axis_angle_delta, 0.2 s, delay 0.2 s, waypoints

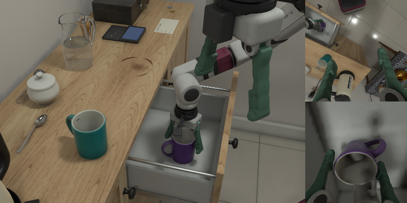R 343 -387 645, 0 0 -100, 42 -91 0, 100. L 524 -47 1146, 0 0 -100, 0 100 0, 100. Camera 796 225 1421, -38 -68 -63, -87 49 0

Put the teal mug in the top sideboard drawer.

right position: 0.2 0.0 8.9; rotation: 0.79 0.61 0.00 0.3
left position: -0.1 0.0 0.0
